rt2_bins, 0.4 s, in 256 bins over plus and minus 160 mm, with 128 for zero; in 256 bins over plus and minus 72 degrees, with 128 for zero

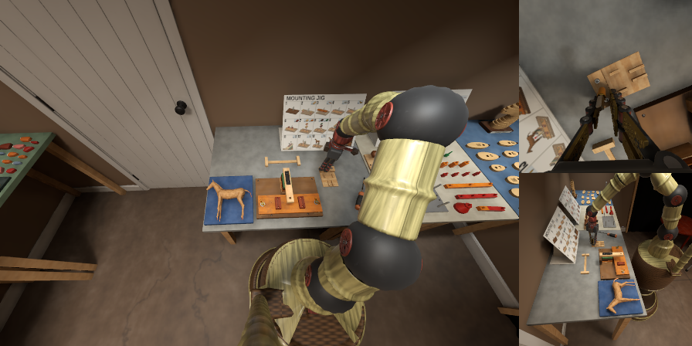R 551 -157 40, 0 0 -100, -94 35 0, 18. Base. Head 0 58. Camera 46 189 806, 52 0 -85, 0 -100 0

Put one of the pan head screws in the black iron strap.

0 128 128 127 128 128 128 242 128 128 128 128 128
